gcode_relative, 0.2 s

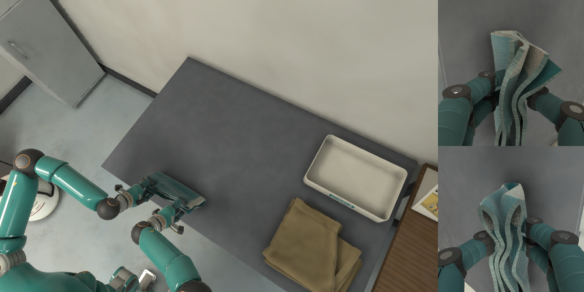R 538 -88 101, 60 -1 -80, -80 0 -60, 5, tips 0 -16 146, 12 6 147, -12 6 147. L 537 61 102, 60 1 -80, 80 0 60, 6, tips 0 16 147, 12 -7 148, -12 -7 148. Base. Camera 499 -410 1170, 28 29 -92, 53 -84 -10

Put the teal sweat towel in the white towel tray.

T1 G91 G1 X8.7 Y-0.5 Z13.1 A0.3 B1.7 C-0.5 S0.0
T2 G91 G1 X9.2 Y0.8 Z11.9 A0.0 B2.1 C0.0 S0.0
